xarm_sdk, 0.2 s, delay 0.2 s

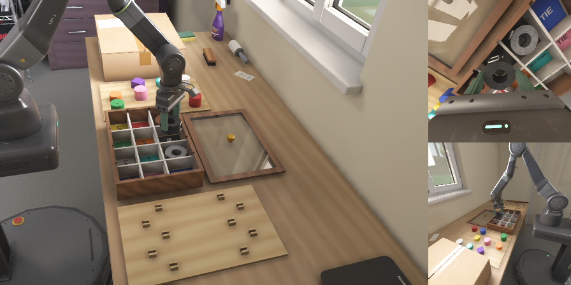R 532 -35 108, 0 0 -100, -68 -73 0, 69. Base. Camera 290 -1059 853, 29 73 -62, 95 -31 8
arm.set_servo_cartesian([532.2, -35.2, 108.1, -180.0, 0.1, -43.0])
arm.set_gripper_position(531)
base.move(0.0, 0.0, 0.0)

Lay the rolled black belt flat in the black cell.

arm.set_servo_cartesian([532.9, -35.1, 70.8, -180.0, 0.0, -43.0])
arm.set_gripper_position(504)
base.move(-0.2, -0.2, 0.0)
